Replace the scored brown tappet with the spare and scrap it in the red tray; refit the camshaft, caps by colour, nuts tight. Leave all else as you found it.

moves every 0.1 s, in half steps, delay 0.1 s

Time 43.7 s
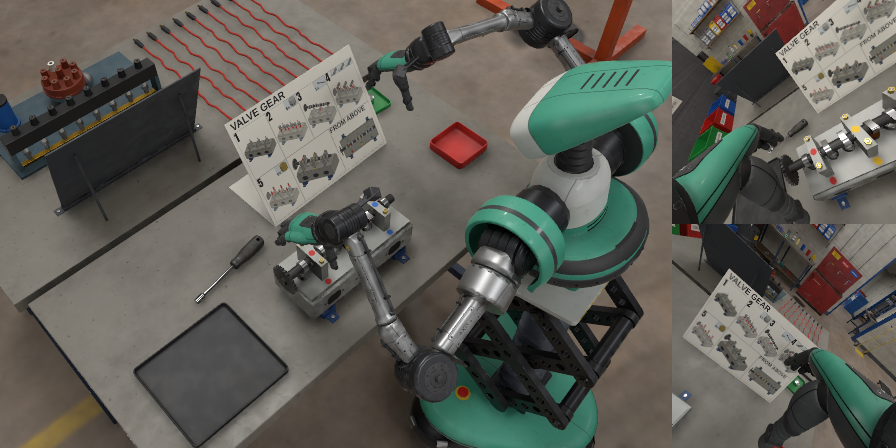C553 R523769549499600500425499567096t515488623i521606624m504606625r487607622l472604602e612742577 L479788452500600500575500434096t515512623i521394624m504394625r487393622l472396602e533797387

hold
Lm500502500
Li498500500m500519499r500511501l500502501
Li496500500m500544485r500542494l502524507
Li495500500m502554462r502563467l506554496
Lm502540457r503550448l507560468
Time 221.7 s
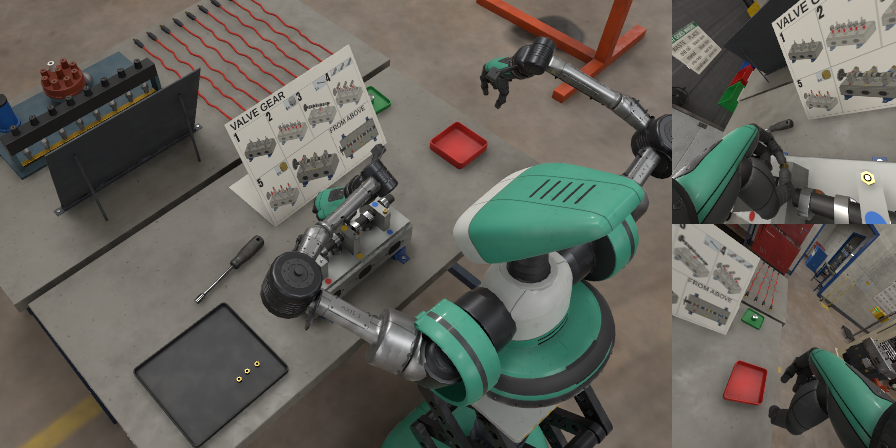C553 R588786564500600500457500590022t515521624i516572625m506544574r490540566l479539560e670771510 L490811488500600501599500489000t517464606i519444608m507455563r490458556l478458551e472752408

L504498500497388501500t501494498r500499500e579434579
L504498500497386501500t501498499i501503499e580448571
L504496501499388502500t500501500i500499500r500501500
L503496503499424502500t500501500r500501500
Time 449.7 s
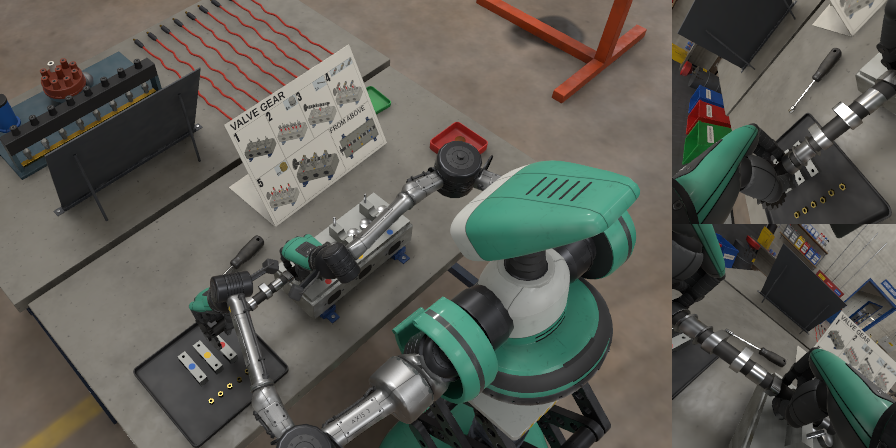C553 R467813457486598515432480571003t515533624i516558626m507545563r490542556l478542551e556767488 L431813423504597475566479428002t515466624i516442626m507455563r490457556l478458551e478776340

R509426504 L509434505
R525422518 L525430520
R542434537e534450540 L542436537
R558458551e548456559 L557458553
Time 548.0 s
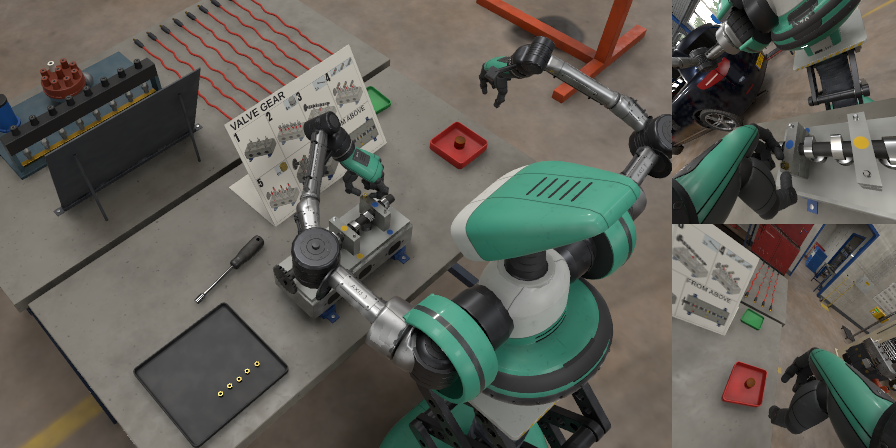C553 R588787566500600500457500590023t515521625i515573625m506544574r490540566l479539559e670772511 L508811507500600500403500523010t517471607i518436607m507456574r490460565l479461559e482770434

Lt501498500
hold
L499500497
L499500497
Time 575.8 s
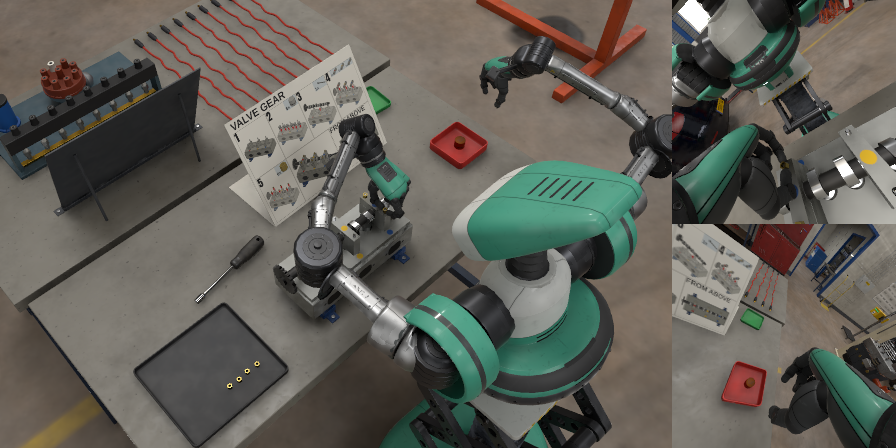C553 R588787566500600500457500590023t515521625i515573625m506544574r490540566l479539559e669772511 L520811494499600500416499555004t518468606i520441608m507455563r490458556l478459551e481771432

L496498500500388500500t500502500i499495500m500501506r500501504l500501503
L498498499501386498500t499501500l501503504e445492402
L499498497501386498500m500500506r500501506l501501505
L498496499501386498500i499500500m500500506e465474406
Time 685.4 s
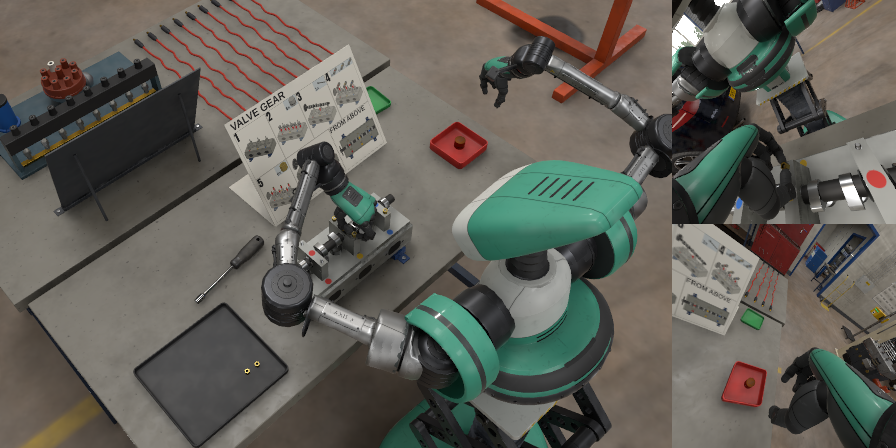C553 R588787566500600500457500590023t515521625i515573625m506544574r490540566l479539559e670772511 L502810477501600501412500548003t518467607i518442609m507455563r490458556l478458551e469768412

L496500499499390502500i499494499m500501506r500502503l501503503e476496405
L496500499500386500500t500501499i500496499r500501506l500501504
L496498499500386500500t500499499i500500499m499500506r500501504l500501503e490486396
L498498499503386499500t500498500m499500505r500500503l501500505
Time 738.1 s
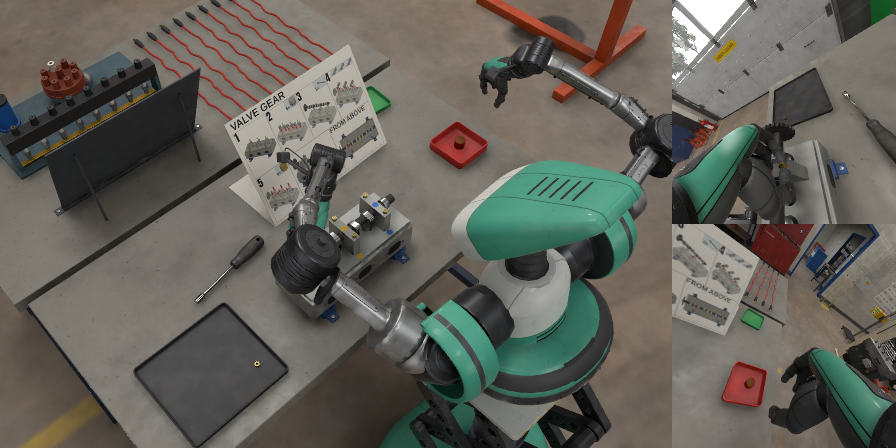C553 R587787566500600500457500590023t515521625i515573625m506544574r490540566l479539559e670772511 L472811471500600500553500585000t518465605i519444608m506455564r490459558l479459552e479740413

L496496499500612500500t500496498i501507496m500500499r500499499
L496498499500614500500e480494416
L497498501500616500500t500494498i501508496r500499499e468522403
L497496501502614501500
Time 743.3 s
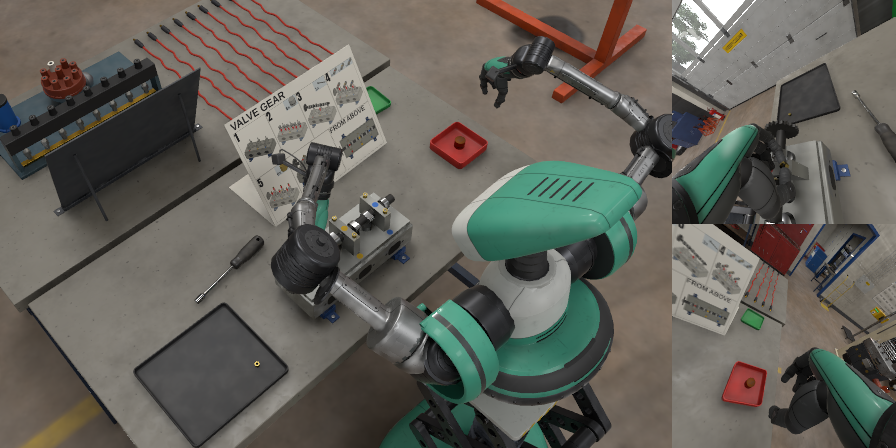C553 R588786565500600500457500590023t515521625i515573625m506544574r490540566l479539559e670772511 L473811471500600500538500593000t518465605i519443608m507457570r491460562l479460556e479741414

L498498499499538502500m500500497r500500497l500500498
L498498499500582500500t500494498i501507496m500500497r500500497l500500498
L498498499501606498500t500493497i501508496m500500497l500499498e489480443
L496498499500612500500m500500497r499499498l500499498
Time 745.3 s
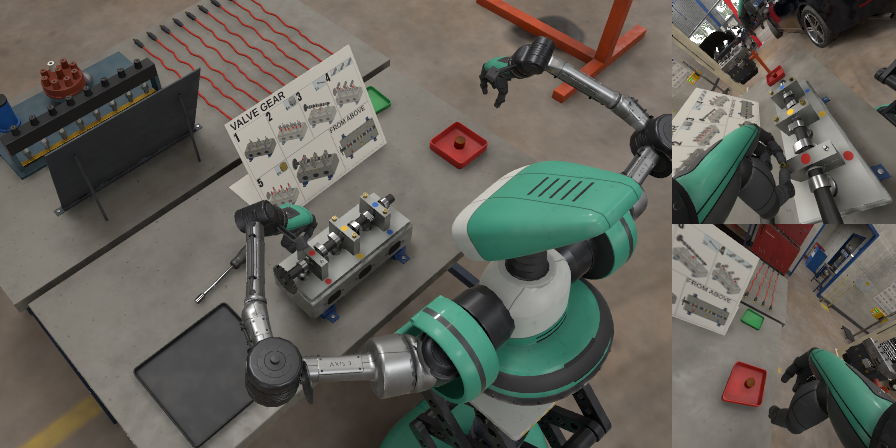C553 R588786565500600500457500590023t515521625i515573625m506544574r490540566l479539559e670772511 L471811472499600500423500437000t518464606i518444608m507455563r489457556l478458551e464766377

L504498501498614499500t501495498i502507496
L504498500498614499500t500498499i500503498e507496607
L504498500497610501500t499500500i500499500
L503498499497576501500t499501500
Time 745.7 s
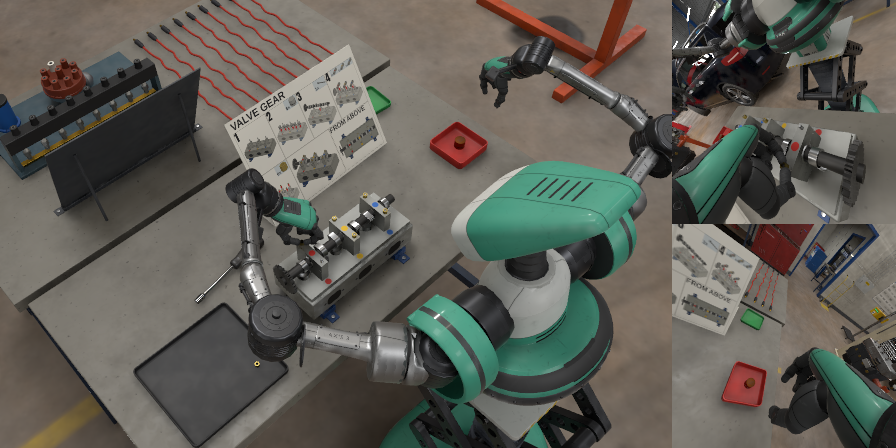C553 R587786565500600500457500590023t515521625i515573625m506544574r490540566l479539559e670772511 L472811472500600501401500514001t518465606i518443609m507455563r489457556l478458551e465765399

Lt500502500i500498500
L499500497497470501500t500502500i500498500e496492482
L499500497497420501500t500504500i499495499m500500501
L497500497497394501500t500505500i499495499m500501505r500501502l500501501
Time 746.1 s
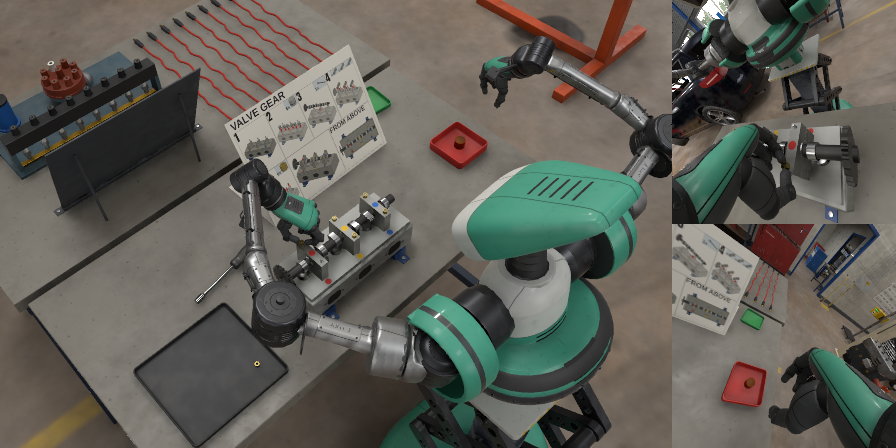C553 R588786566500600500457500590023t515521625i515573625m506544574r490540566l479539559e670772511 L472811472500600500400500500005t518468606i518440608m507455563r489457556l478458551e465765396

L497500497499386502500t500502500m500502507r500502506l501502505e494498395
L497498497500386500500t500499500m500502508r500501504l500502504
L499498497500386500500m500500506r500501506l501502506
L499500497500390500500t500499500r500501505
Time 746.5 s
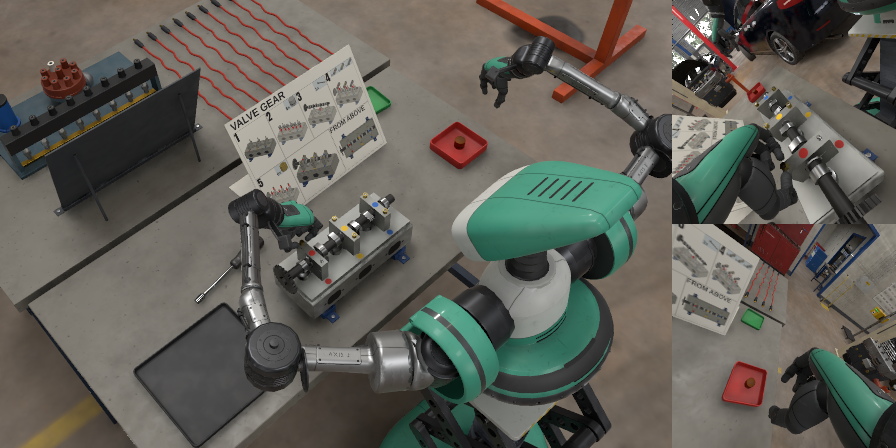C553 R588786565500600500457500590023t515521625i515573625m506544574r490540566l479539559e670772511 L471811472499600499433499426007t518469606i518437608m507457572r490459561l478460556e465765375

L499498497502396501500m499499502l501501504e517496432
L499500497502402501500
L501500498502404501500m500500501r500500501
L501500498500404500500
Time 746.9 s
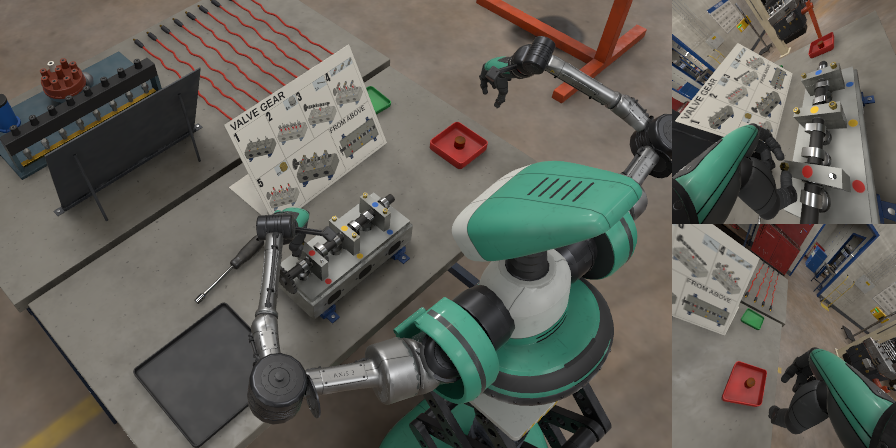C553 R588786565500600500457500590023t515521625i515573625m506544574r490540566l479539559e670772511 L471811472500600499500499400008t518469606i518436608m506456574r490460565l479461559e468765363

L501498498500404500500e502476505
L501500498499402502500
L501500498499396504500
L501498498499390504500
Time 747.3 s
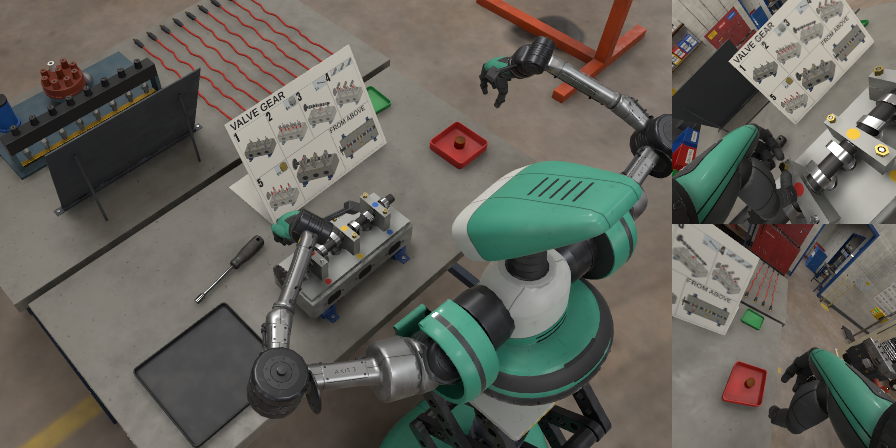C553 R588786565500600500457500590023t515521625i515573625m506544574r490540566l479539559e670772511 L471811471501600500567499426007t518469606i518436608m507457574r490460566l479461560e467759369

L503498499499386502500e500450598
L503498499499384502500
L503498499497384503500e513462614
L503500499497386503500t500499500i500502500
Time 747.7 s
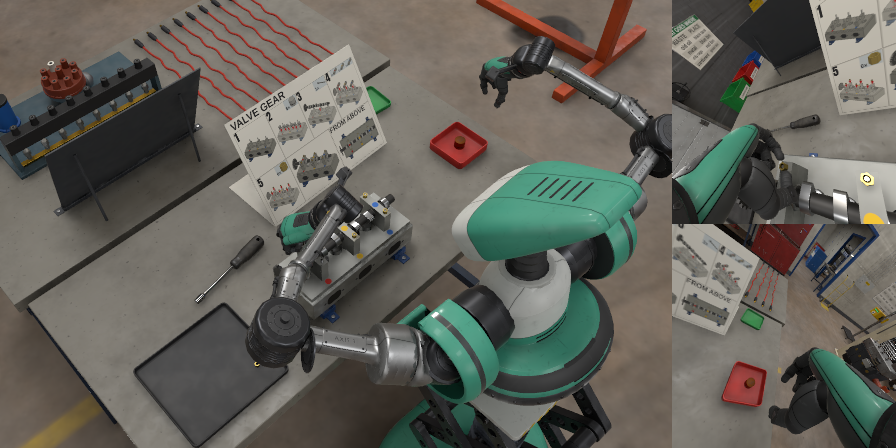C553 R588786565500600500457500590023t515521625i515573625m506544574r490540566l479539559e670772511 L471810471501600501600499500007t518469606i518436608m507457574r490460566l479461560e468750390

L504500500497386503500t500495500i501505500e532462602
L504500500497386501500e547448592
L502496501497386501500i501505500e547458580
L502498501497390501500i500505500e539476566
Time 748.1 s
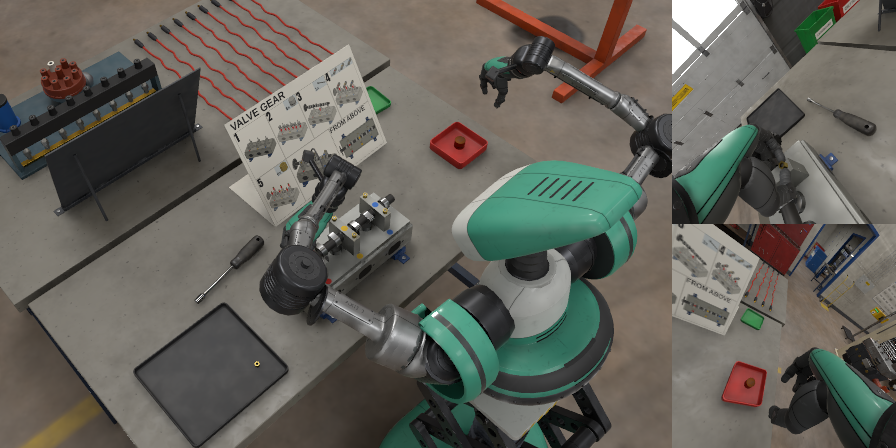C553 R588787565500600500457500590023t515521625i515573625m506544574r490540566l479539559e670772511 L472811471500600501567499574001t518465606i519441608m506456574r490460566l479461560e476743409

L502498501497424501500t500503500i500501500
L500496500497468501500t500501498i500502498m500500499
Lt500497497i501505496m500500497r500500497l500499498
Lt501494497i502507496l501500497
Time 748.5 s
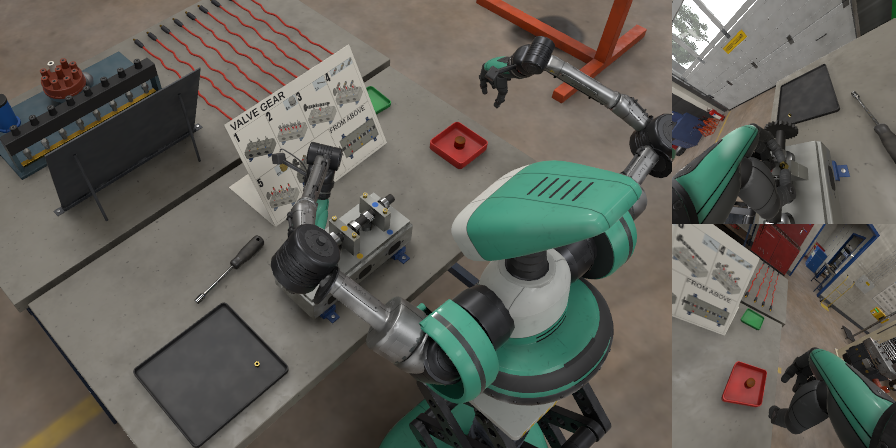C553 R587786565500600500457500590023t515521625i515573625m506544574r490540566l479539559e670772511 L472811471500600500538500593001t518465605i519443607m507456573r490459565l479461559e479742414

L502500501500504500500t501496498i501505497m500500497r500500497l501500497
L500500500500538500500t501495498i501507497m500500497r500500497l501499497e500488483
L498500499501582498500t500495498m500500497l501499497
L496498499501608498500t500495498i501508497m500500497r500500497e490478441
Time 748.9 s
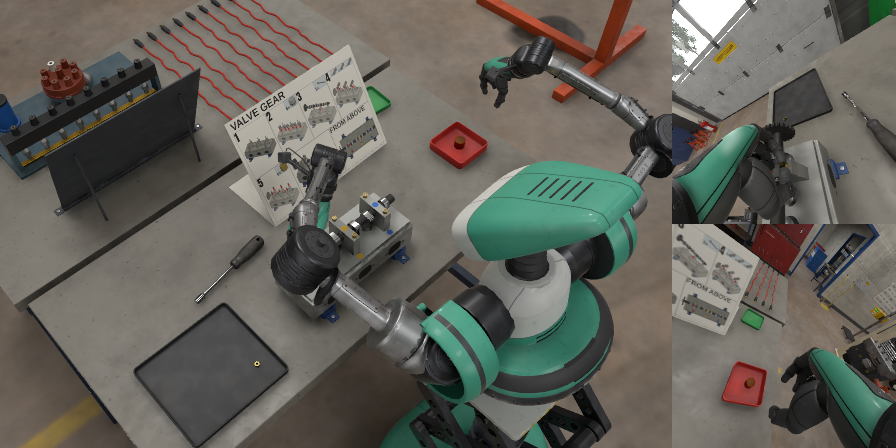C553 R588787565500600500457500590023t515521625i515573625m506544574r490540566l479539559e670772511 L472811471500600500563500578000t518464605i519443607m507456569r490459561l479460555e478740411

L496498499502612501500m500500497r500499497l500500498
L496500500502614501500m500500497l500500498
L497500501500614500500m500500497r500499497
L497500501500612500500l500499498e467540394
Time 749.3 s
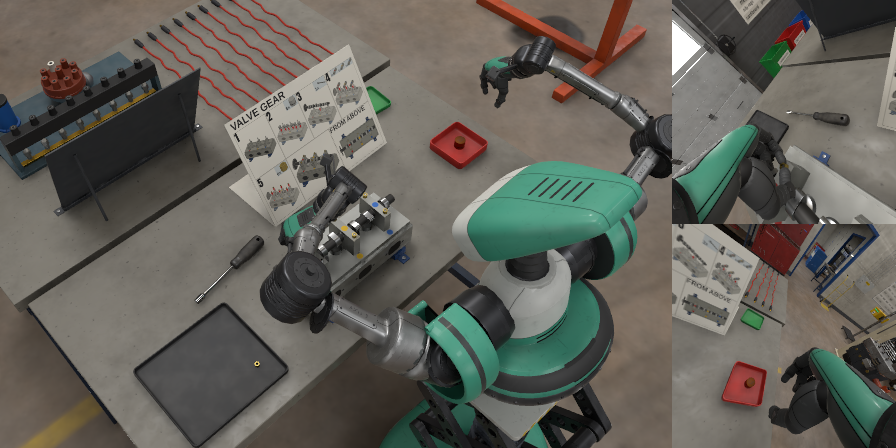C553 R588786565500600500457500590023t515521625i515573625m506544574r490540566l479539559e670772511 L471810471500600500599500515000t518465605i519444608m507456565r490459558l479460553e475738398

L499500502501612498500m500499498r500499498l500499499
L499500502501612498500e477572391
L499500502500612500500r500499499l500499499
L499500502502608501500
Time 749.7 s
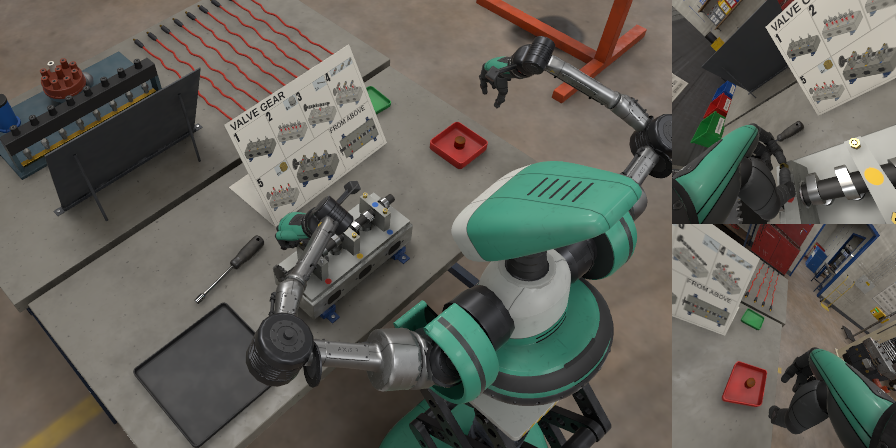C553 R587786565500600500457500590023t515521625i515573625m506544574r490540566l479539559e670772511 L471810471500600500578499437000t518465605i519444608m507455563r490458556l478459551e469750375

L501500503503602499500
L501500503501596498500
L501500503501592498500
L501500503503592499500
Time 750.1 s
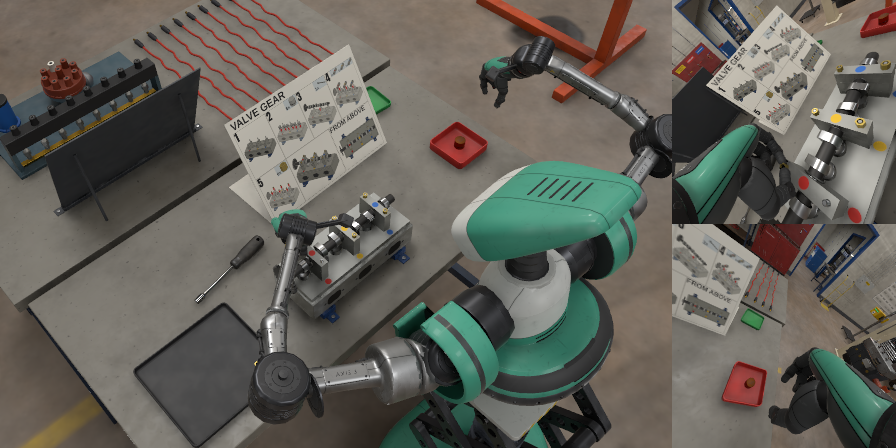C553 R588786565500600500457500590023t515521625i515573625m506544574r490540566l479539559e670772511 L471811472500600499506499400000t518465605i519444608m507455563r490457556l478458550e468761363

L501500503502596501500e484530530
L501500503500600500500
L504500501500606500500
L504500501500612500500
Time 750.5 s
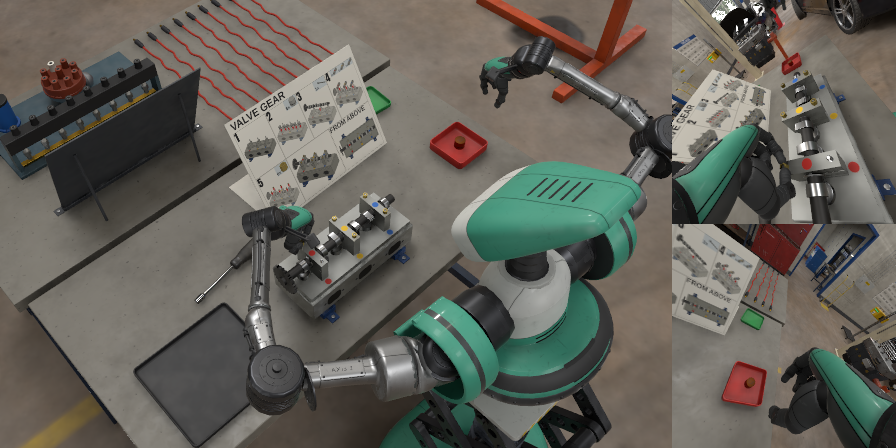C553 R588786565500600500457500590023t515521625i515573625m506544574r490540566l479539559e670772511 L471811472500600500438500422000t518465605i519444608m507455563r490457556l478458550e465766373

L504500501500614500500
L504500500500614500500i501506496
L504500500500614500500t500498499i501502498e506496609
L503500499497612501500t500501500i500499500
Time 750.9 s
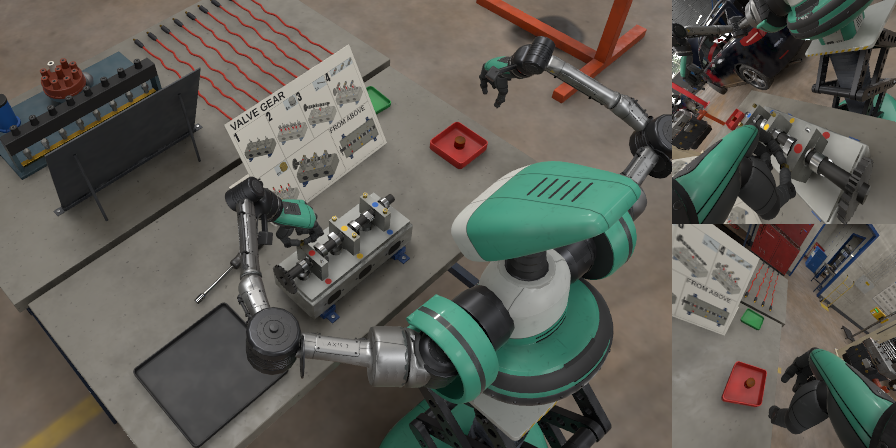C553 R587786565500600500457500590023t515521625i515573625m506544574r490540566l479539559e670772511 L472811472501600501400501494000t518465605i519444608m507455563r490457556l478458550e464767394

L503498499497576501500
Lt500502500i500498500
L499500497497470503500t500503500i500498500
L498500499497420503500t499505501i499496500e489498432
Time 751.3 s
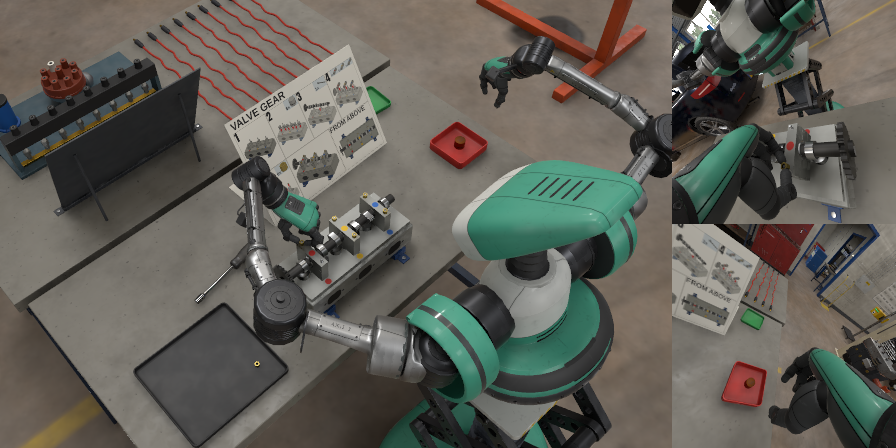C553 R588787566500600500457500590023t515521625i515573625m506544574r490540566l479539559e670772511 L472811472500600500402500518004t519468606i519442608m507455563r490457556l478458550e466767400

L496500499499392502500t499504500i499496500m500500501r500500501
L497498497500386500500t499500500i499496500m500501505r500503503l500501503e494496395
L497498497500386500500m500500506r500502506l501503504
L497498497500386500500m500500506r500501504l501502506
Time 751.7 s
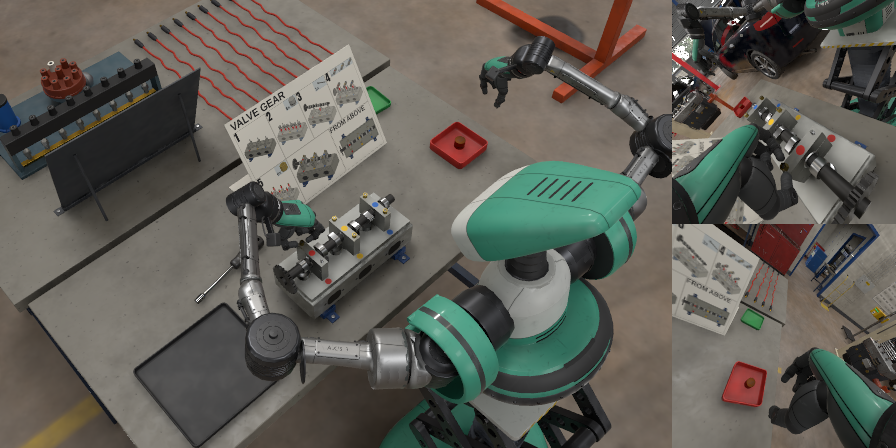C553 R588786565500600500457500590023t515521625i515573625m506544574r490540566l479539559e670772511 L471811472499600499419499442008t518470606i518437608m507456567r490460559l478460553e464766380

L498498499502388501500m500500506r500500503l500501503
L499498497502392501500r500500502l500500502e514496428
L499500497502398501500m500500503r500500502l500500502
L501498498502404501500r500500502
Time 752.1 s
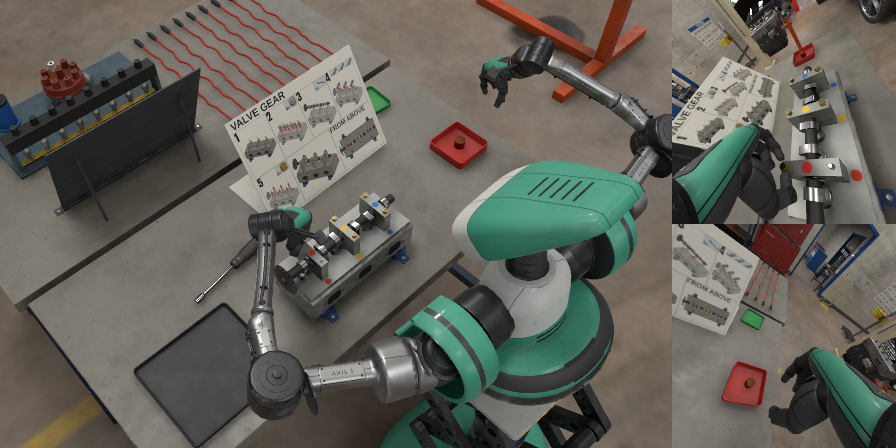C553 R588786565500600500457500590023t515521625i515573625m506544574r490540566l479539559e670772511 L471811472500600499476499403008t517469606i518437608m507456573r490460562l478461557e466766367

L501500498500404500500r500500502l501500502
L501498498499402502500r500500502e501478509
L501500498499400502500r500500502l500500501
L501498498499396502500l500500501
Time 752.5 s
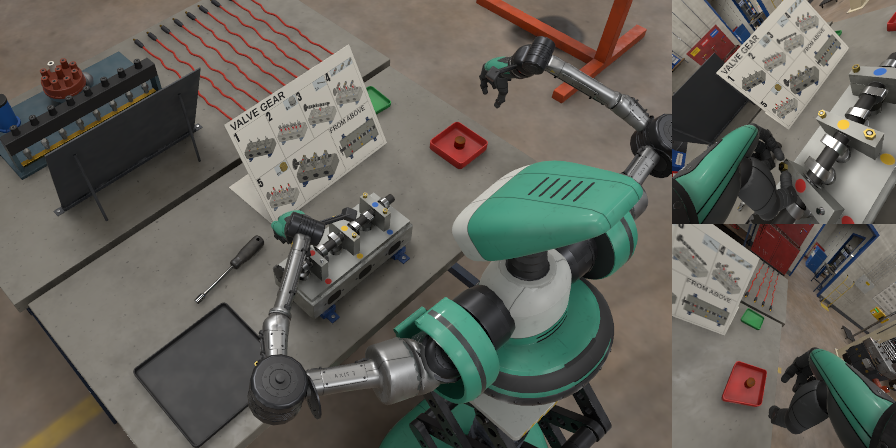C553 R588787565500600500457500590023t515521625i515573625m506544574r490540566l479539559e670772511 L471811471501600499553499415008t517469606i518437608m507456574r490460565l479461559e467763366

L501498498499390504500e493458583
L501500498499386504500
L500498500499386504500e505456611
L502498501497386503500
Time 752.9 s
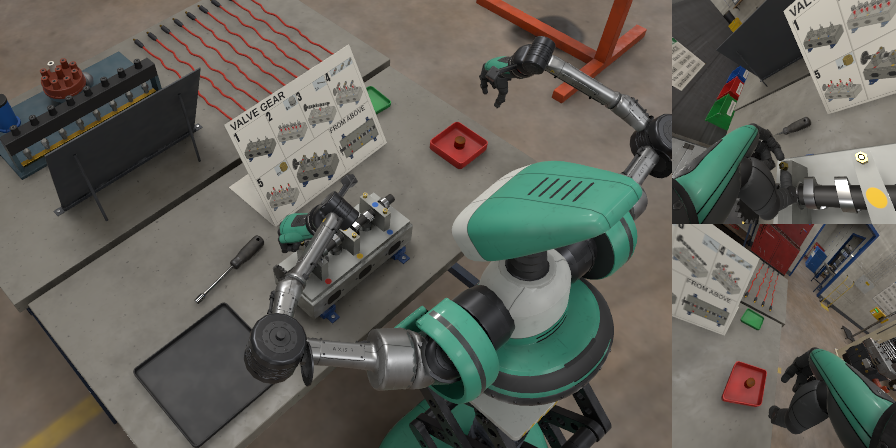C553 R588786565500600500457500590023t515521625i515573625m506544574r490540566l479539559e670772511 L471811471501600501598499481008t517469606i518437608m507456574r490460566l479461560e467754385

L504498500497386503500t500498501i500503500e525458610
L504500500497386501500t500495501i501505500e543438602
L503498499497386501500t500496500i501505500e550440589
L503498499497386503500t500497500i500505501e545462579
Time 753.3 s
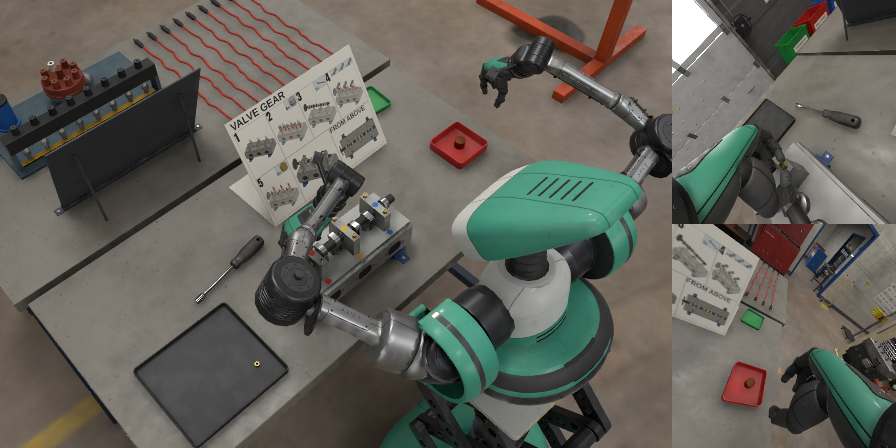C553 R588787565500600500457500590023t515521625i515573625m506544574r490540566l479539559e670772511 L472811471501600501580499561002t517466607i519441608m507456574r490460566l479461560e474744406

L502498501497392501500i499500500e537478565
L501498503499430502500t500501499i500501499
L502498501500472500500t501498497i501504497m500500497r500500497l500500498
L501500498t501495496i502508496l501500497
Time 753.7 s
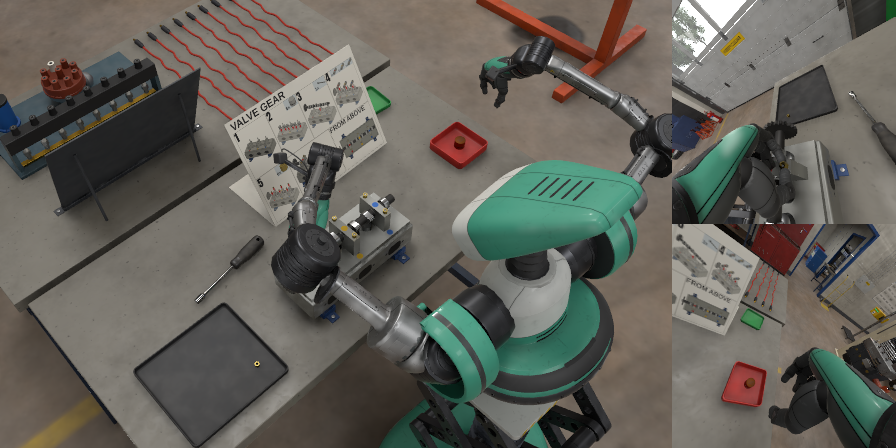C553 R587787566500600500457500590023t515521625i515573625m506544574r490540566l479539559e670772511 L473811471500600500538500593001t518465606i518442608m507456573r490460565l479461559e479741414

Lt501498498i501505497m500500497r500500497
L500498500500506500500t500498499i500504498m500500497r500500497l501499497
L498498499500544500500m500500497
L498498499500586500500m500500497r500500497l500500498e496478460
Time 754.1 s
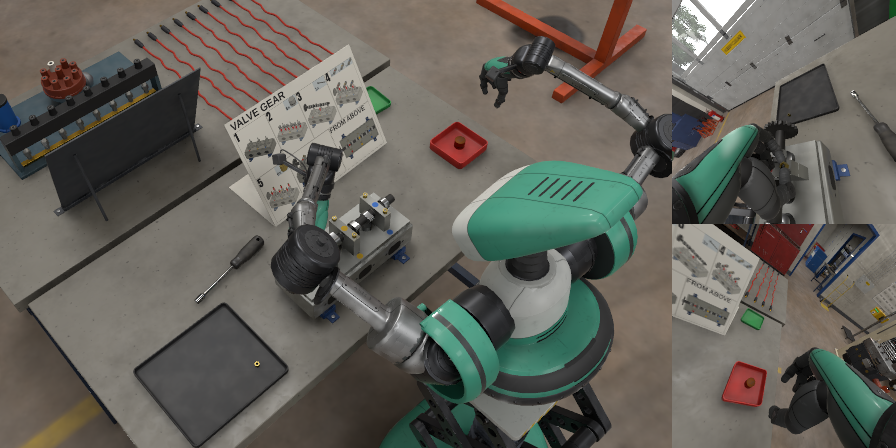C553 R588787566500600500457500590023t515521625i515573625m506544574r490540566l479539559e670772511 L472811471500600500549500587000t518465605i519443607m507456569r490460561l479460555e479741413

L498498499500608500500t500497499m500500497r500500497l500500498
L498498499500612500500t500496499i501505498m500500497l500500498e485484426
L496498499502612501500i501506497m500500497r499499498l500499498
L498498499500612500500t500495498i501507497m500500497e467526400
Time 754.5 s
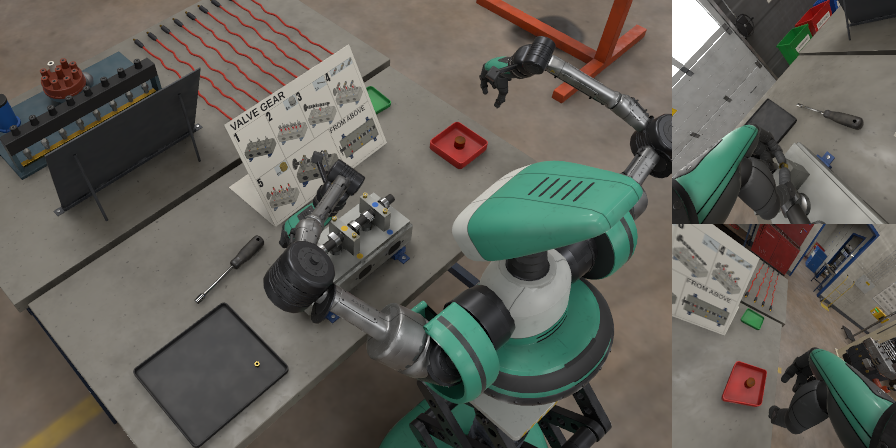C553 R588786565500600500457500590023t515521625i515573625m506544574r490540566l479539559e670772511 L472811471500600500594500534000t518464605i519443608m507456565r491460558l479460553e477738403

L497498501500612500500t500494497i501507496m500499498r500499498l500499499
L497500501501612498500r500499499l500499499
L499498502503614499500t501493497i502508496r500499499l500499499e479572390
L499498502503612499500r500499499
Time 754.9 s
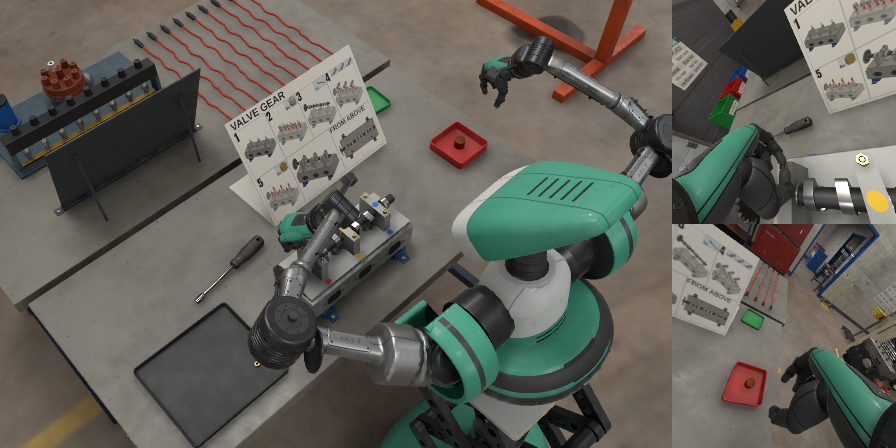C553 R588786565500600500457500590023t515521625i515573625m506544574r490540566l479539559e670772511 L471811471500600499588499453000t518465606i518444608m507455563r490459557l478459552e470746381

L499500502503606499500r500499499
L501500503503602499500
L501500503501596498500
L501498503500592500500
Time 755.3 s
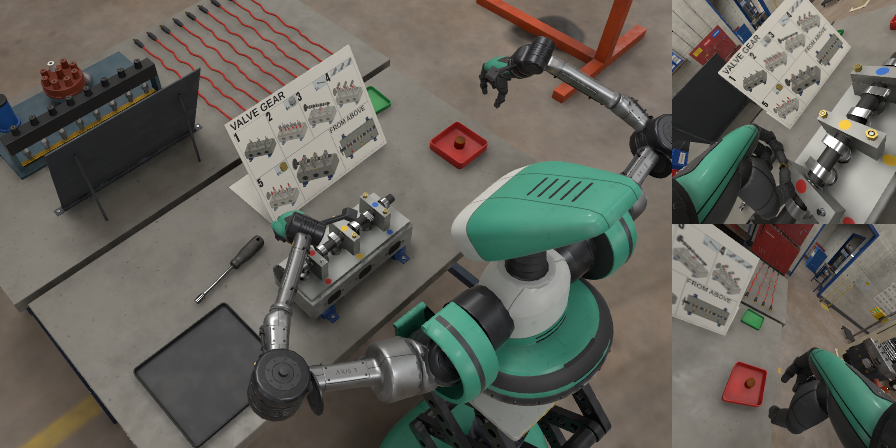C553 R587786565500600500457500590023t515521625i515573625m506544574r490540566l479539559e670772511 L471811471500600499521499402000t518464606i520444608m507455563r490458556l478458551e468760363

L501498503502592501500
L501498503502596501500e484530530
L501498503500602500500
L504500501501608498500
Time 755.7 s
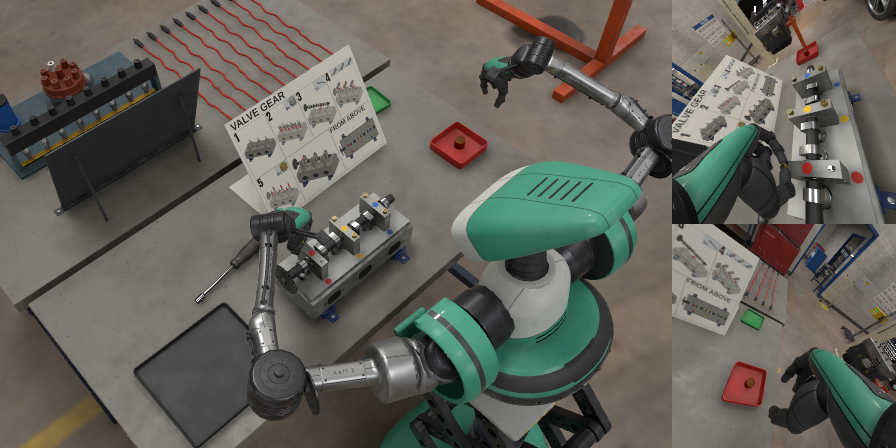C553 R588787565500600500457500590023t515521625i515573625m506544574r490540566l479539559e670772511 L471811472499600499452499412000t518465606i520444608m507455563r490458556l478458551e466765369

L504498501501612498500
L504500501500612500500
L504500500500614500500t500494497i500507496
L504500500499614502500t500498499i500502499e508496605
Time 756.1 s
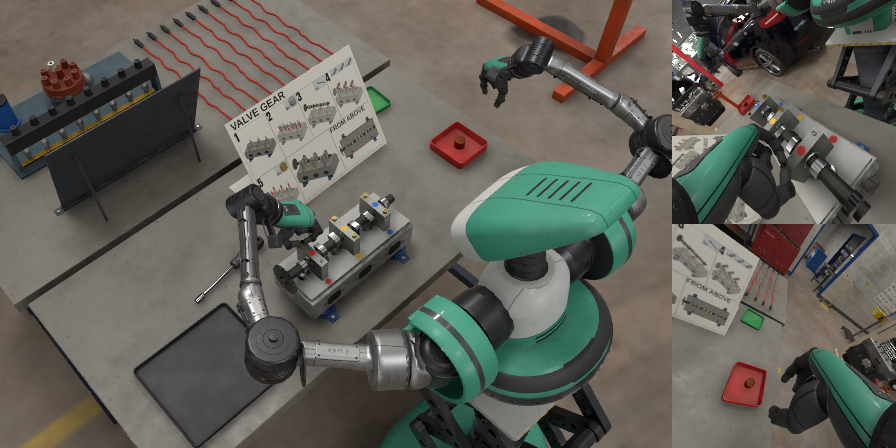C553 R588786565500600500457500590023t515521625i515573625m506544574r490540566l479539559e669772511 L472811472500600501403500476000t518465606i519444608m507455563r490458556l478458551e464767389

L503500499497608501500t500501500i500499500
L503498499497572501500
L503500499497524501500t500502500i501498500
L499500497497464503500t500503501i501497500e495494473
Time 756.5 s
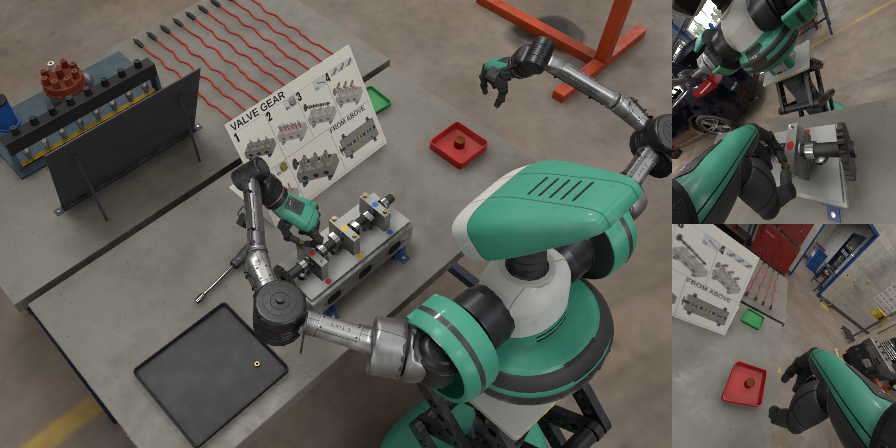C553 R588787566500600500457500590023t515521625i515573625m506544574r490540566l479539559e670772511 L472811472501600501404501527003t519467606i520443609m507455563r490458556l478458551e466767402

L496500499497416503500t500505501i500495500m500500501r500500501l500500501
L496498499499392502500t499504500i498495500m500501505r500500503
L497498497500386500500t499500499i498497499m500500506r500501504l501502505e495498393
L497498497500384500500m499500506r500502507l500501503
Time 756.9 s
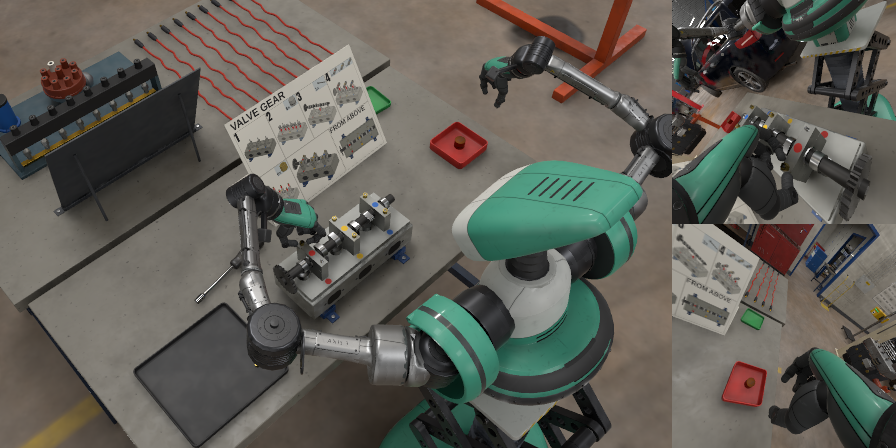C553 R588786565500600500457500590023t515521625i515573625m506544574r490540566l479539559e670772511 L472811472499600499409499458009t518471607i518437608m507456567r490458559l478459553e464766385

L496500499500386500500m499500505r500500504l501503504
L499500497502390501500m500501505r500500503l501502503
Re499500502 L499498497502394501500m500500502r500500502e516494429
L499498497502398501500m500500502r500501503
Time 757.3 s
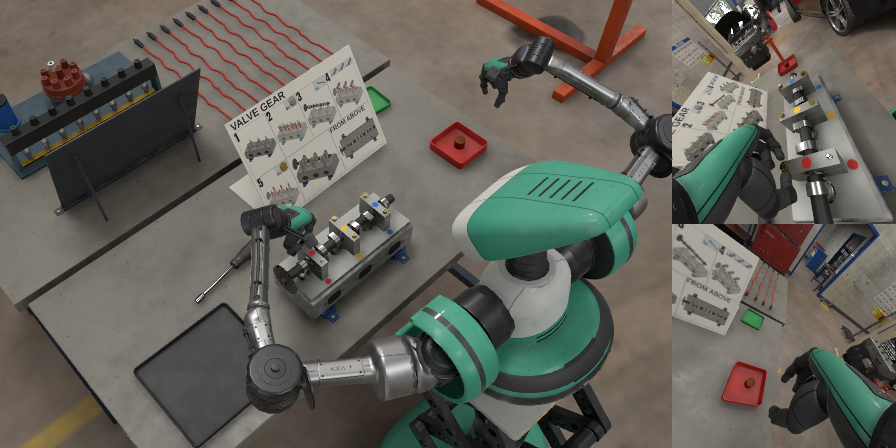C553 R588786565500600500457500590023t515521625i515573625m506544574r490540566l479539559e670772511 L471811472500600499469499405008t518469606i518437608m506456573r490459564l479462558e466766367

L501498498502404501500l500499501
L501500498502404501500
L499500497499402502500l500499501
L499498497499400502500l500500501e496470539
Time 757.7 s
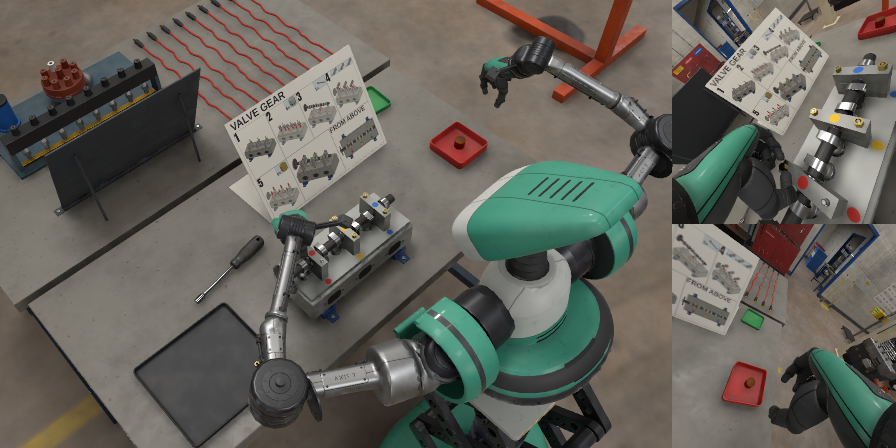C553 R588786565500600500457500590023t515521625i515573625m506544574r490540566l479539559e670772511 L471811471501600500539499408008t518469606i518437608m506456574r490460566l479461559e467764364

L501498498499396502500
L501498498499390504500
L503498499497386503500e496454601
L503498499497386503500
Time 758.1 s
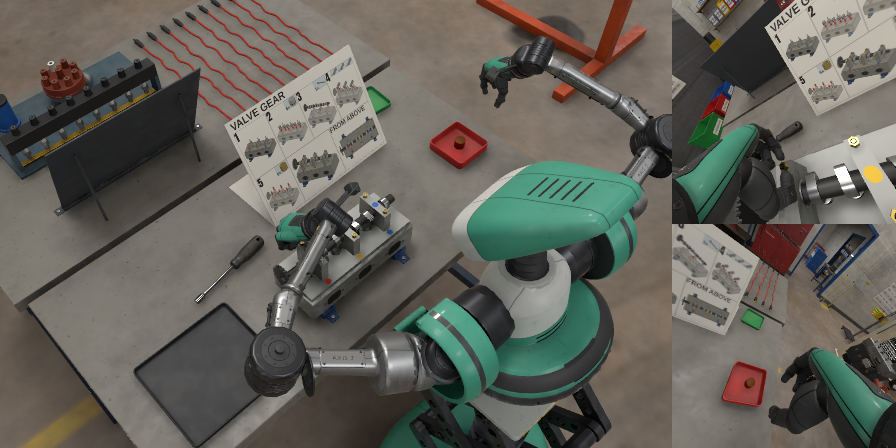C553 R588786565500600500457500590023t515521625i515573625m506544574r490540566l479539559e670772511 L471811471501600501593499463008t518469606i518437608m506456574r490460566l479461559e466756380

L503498499497386503500e514466616
L504502500497386501500t500498500i500503500e526458608
L504500500497386501500t500495500i500505500e542440599
L503498499497386503500e552438590
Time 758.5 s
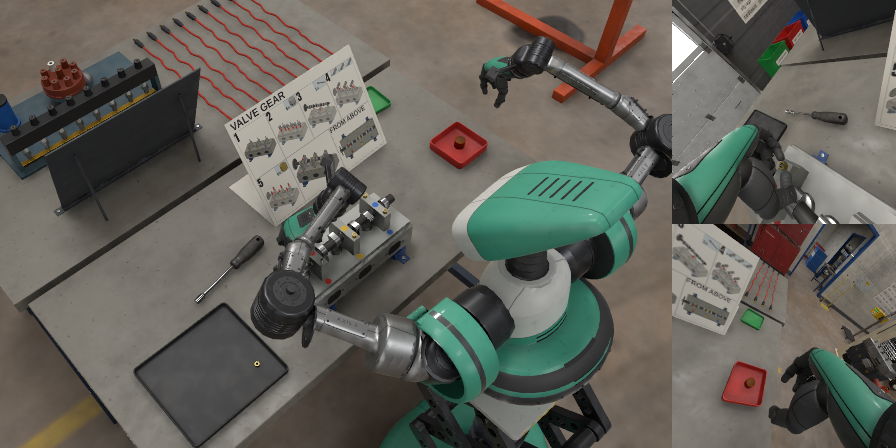C553 R588786565500600500457500590023t515521625i515573625m506544574r490540566l479539559e670772511 L472811471501600501589499545004t518467606i518440607m506456574r490460566l479461559e472747402

L502498501497386503500i500504500e546462577
L502498501497394501500t500503500i501504500e537480561
L500498500498434499500t500503500i500501500
Lt500499499i500502499m500500499r500500499
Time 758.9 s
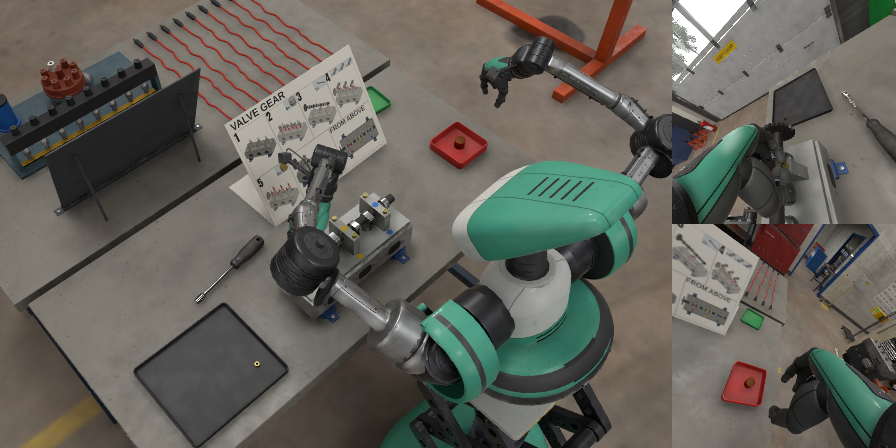C553 R588787566500600500457500590023t515521625i515573625m506544574r490540566l479539559e670772511 L472811471500600500539500592003t518467606i519442608m506456574r490460566l479461559e479741414

Lt501495498i501505497m500500497r500500497l500500498
L502498501500500500500t501493497i501506496l501500497
Lt501497498i501503498m500500497r500500497
Lt500496499i501505498m500500497r500500497l501499497
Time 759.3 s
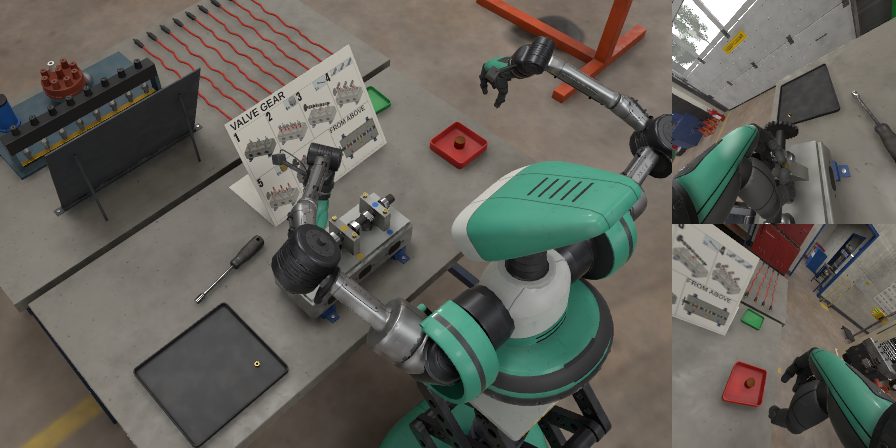C553 R588786565500600500457500590023t515521625i515573625m506544574r490540566l479539559e670772511 L473811471500600500538500593000t518465605i519443607m506456571r491460563l479461557e479742414

L500498500500508500500t500495498i501507497m500500497
L498498499500546500500t500494497m500500497r500500497l500500498
L498498499500588500500i501508496m500500497r499500497l500500498e495478457
L496498499502610501500t500493497m500500497l500500498
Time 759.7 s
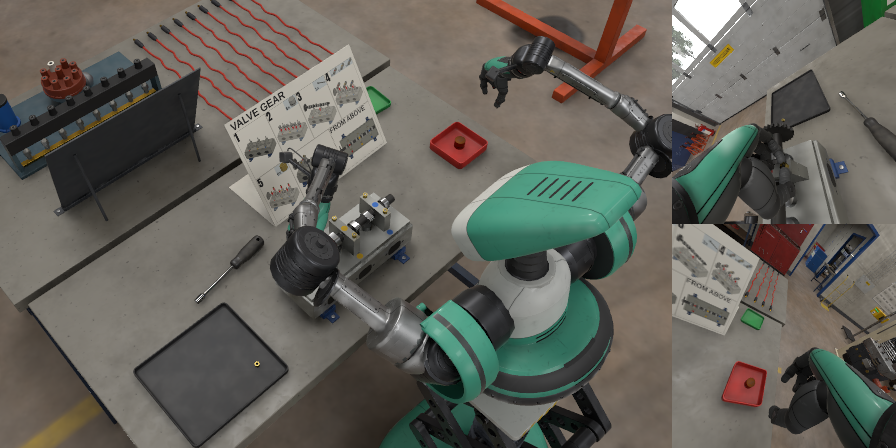C553 R588786565500600500457500590023t515521625i515573625m506544574r490540566l479539559e670772511 L472811471500600500566500575000t518464605i518443608m506456567r490460559l479461554e478740410

L496498499500614500500i502509495m500500497r500499498l500499498e484484423
L496498499500612500500m500500497r500499498
L497500501501612498500e467528400
L497500501501612498500
